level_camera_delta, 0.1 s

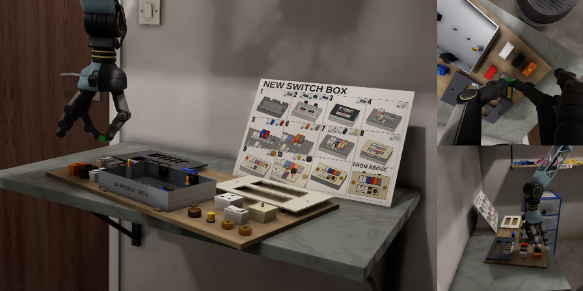R -285 247 1314, -2 100 1, -99 -2 12, 10, tips 0 -19 175, 30 96 175, 0 15 177, -30 108 171. Camera 374, 1 20 98, 100 -4 0

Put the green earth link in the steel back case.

R543498462500466501490t500508497i500500500m500486494r500500499
